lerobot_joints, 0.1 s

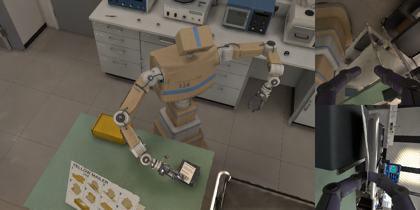R joints 50 58 -65 75 -13 24 62, 580 -322 962, 70 65 -31, 23 21 95, 0, tips 0 -6 145, 0 6 145. L joints 99 76 -96 112 -66 22 -52, 353 330 986, 11 -50 -86, 99 -2 14, 21, tips 0 19 146, 0 -18 146. Torso joints 523. Base. Camera 1107 -741 2506, -55 27 -79, 43 90 1
{"right_j1.pos": 50.2, "right_j2.pos": 58.2, "right_j3.pos": -65.0, "right_j4.pos": 74.8, "right_j5.pos": -13.1, "right_j6.pos": 24.2, "right_j7.pos": 61.9, "right_grip.pos": 0, "right_thumb_x.pos": 0.0, "right_thumb_y.pos": -5.6, "right_thumb_z.pos": 144.6, "right_index_x.pos": 0.0, "right_index_y.pos": 5.7, "right_index_z.pos": 145.4, "left_j1.pos": 99.5, "left_j2.pos": 76.1, "left_j3.pos": -96.3, "left_j4.pos": 112.0, "left_j5.pos": -66.4, "left_j6.pos": 22.4, "left_j7.pos": -51.9, "left_grip.pos": 17, "left_thumb_x.pos": 0.0, "left_thumb_y.pos": 19.4, "left_thumb_z.pos": 146.0, "left_index_x.pos": 0.0, "left_index_y.pos": -18.5, "left_index_z.pos": 146.4, "t1.pos": 523.3, "forward.pos": 0.0, "left.pos": 0.0, "turn_left.pos": 0.0}

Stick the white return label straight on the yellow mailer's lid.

{"right_j1.pos": 51.2, "right_j2.pos": 59.9, "right_j3.pos": -64.2, "right_j4.pos": 78.3, "right_j5.pos": -14.5, "right_j6.pos": 22.4, "right_j7.pos": 63.3, "right_grip.pos": 0, "right_thumb_x.pos": 0.0, "right_thumb_y.pos": 7.5, "right_thumb_z.pos": 137.8, "right_index_x.pos": 0.0, "right_index_y.pos": -15.0, "right_index_z.pos": 133.7, "left_j1.pos": 99.5, "left_j2.pos": 76.1, "left_j3.pos": -96.3, "left_j4.pos": 112.0, "left_j5.pos": -66.4, "left_j6.pos": 22.4, "left_j7.pos": -51.9, "left_grip.pos": 17, "left_thumb_x.pos": 0.0, "left_thumb_y.pos": 19.6, "left_thumb_z.pos": 146.0, "left_index_x.pos": 0.0, "left_index_y.pos": -19.3, "left_index_z.pos": 146.4, "t1.pos": 523.3, "forward.pos": 0.0, "left.pos": 0.0, "turn_left.pos": 0.0}
